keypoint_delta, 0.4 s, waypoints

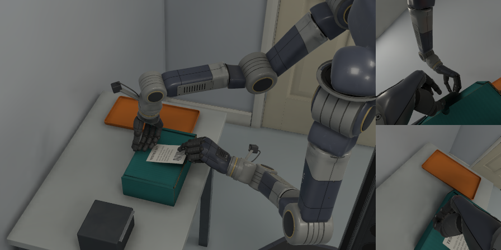R -140 1031 1068, -29 86 -43, 15 48 86, 0, tips 14 39 124, 21 48 125, 4 46 123, -12 48 120, -28 53 109. L 2 1013 1024, -88 41 25, 39 91 -12, 5, tips 15 -31 124, 16 -59 126, 6 -44 74, -10 -40 66, -21 -39 60. Base. Camera 1121, 1 66 75, 100 -1 0

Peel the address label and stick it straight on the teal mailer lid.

R500503500499497494500502502t500505499i501502500m500503502r500503501l500501500 L499497500499496501502504500t500501500i501507500m500500500r500500500l500500500 B500500500
